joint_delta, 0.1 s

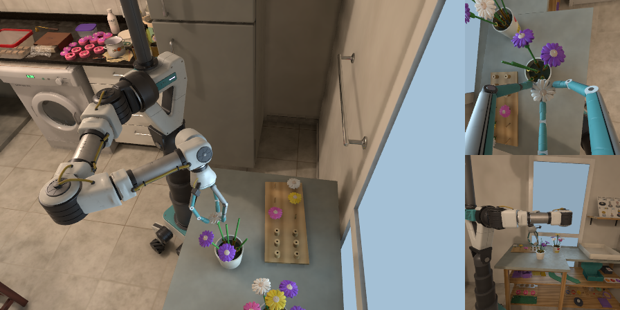R joints 95 55 -93 127 -107 88 69, 443 -183 193, 32 -9 -94, -95 -8 -32, 50, tips 0 -31 199, 27 17 199, -27 17 200. Torso joints 448. Base. Camera 907 -568 1127, -47 50 -73, 76 65 -5

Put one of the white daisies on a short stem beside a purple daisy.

R500500500499500500499485t500511497i486492496m514492496
